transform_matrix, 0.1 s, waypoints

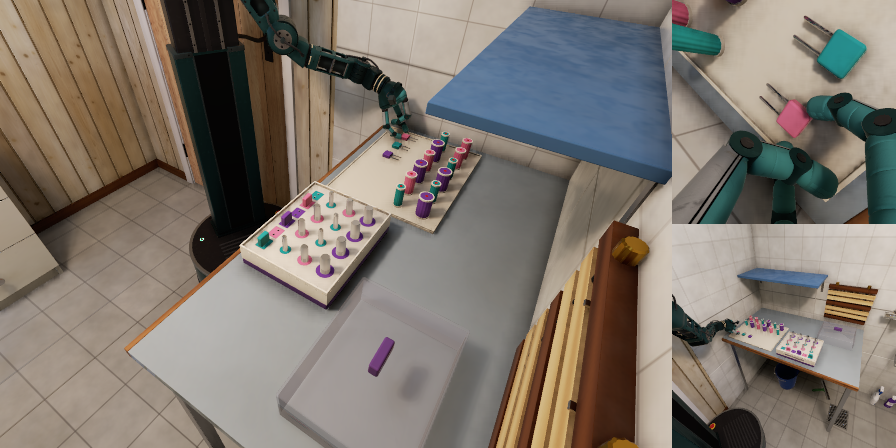R 400 481 878, 51 27 -82, -73 -38 -57, 42, tips 0 30 106, 26 15 152, -25 15 153. Base. Camera 1219 -283 1468, -62 39 -68, 50 87 4
matrix: 0.467 -0.726 0.506 0.400 -0.884 -0.383 0.267 0.481 0.000 -0.572 -0.820 0.878; gripper: 0.042; thumb: 0.000 0.030 0.106; index: 0.026 0.015 0.152; middle: -0.025 0.015 0.153
base: 0.000 0.000 0.000

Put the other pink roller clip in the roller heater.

matrix: 0.467 -0.726 0.505 0.403 -0.885 -0.383 0.267 0.483 -0.001 -0.572 -0.821 0.873; middle: -0.026 0.015 0.153
